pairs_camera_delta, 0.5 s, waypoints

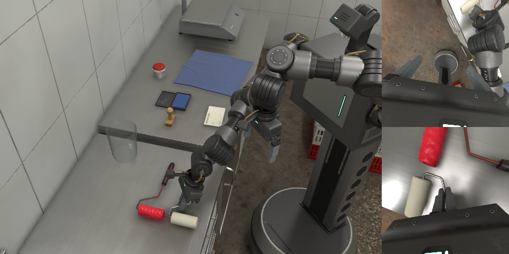R -35 283 1446, -34 78 53, -27 -62 74, 5. L 203 55 1194, 0 74 68, -49 -59 64, 110. Camera 1176, 0 -74 -68

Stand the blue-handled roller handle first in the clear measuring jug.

R: position x=+11 y=-114 z=-56 rotation rx=-29.6 ry=-9.5 rz=+13.3 grip=-5 | L: position x=+0 y=+0 z=+0
